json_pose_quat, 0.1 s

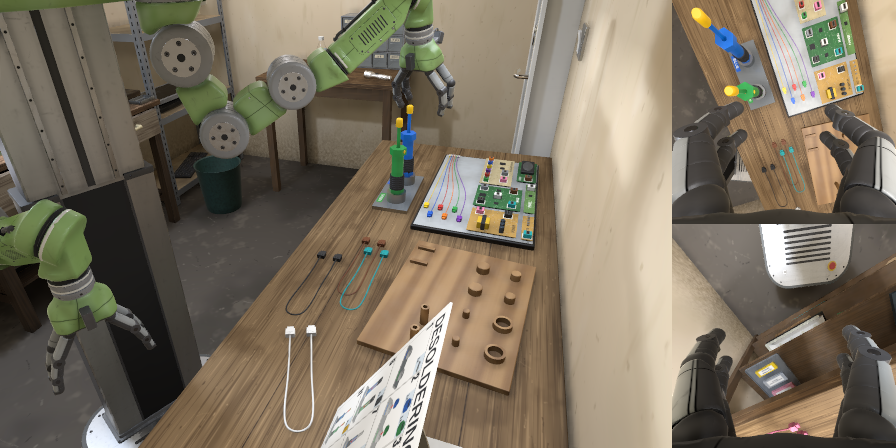R 272 -146 842, 0 0 -100, 9 100 0, 126, tips 18 -74 147, 18 74 147, -18 74 147, -18 -74 147. L 327 651 1114, -3 26 -97, 100 9 0, 91, tips 18 53 147, 18 -53 147, -18 -53 147, -18 53 147. Base. Camera 959 -232 1427, -63 58 -51, 69 72 -3
{"right": {"position": [0.272, -0.146, 0.842], "rotation": [0.000, -0.043, -0.999, -0.001], "gripper": 0.126, "thumb": [0.018, -0.074, 0.147], "index": [0.018, 0.074, 0.147], "middle": [-0.018, 0.074, 0.147], "ring": [-0.018, -0.074, 0.147]}, "left": {"position": [0.327, 0.651, 1.114], "rotation": [0.097, -0.670, -0.731, -0.087], "gripper": 0.091, "thumb": [0.018, 0.053, 0.147], "index": [0.018, -0.053, 0.147], "middle": [-0.018, -0.053, 0.147], "ring": [-0.018, 0.053, 0.147]}, "base": [0.000, 0.000, 0.000]}

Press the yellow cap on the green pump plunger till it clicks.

{"done": true}
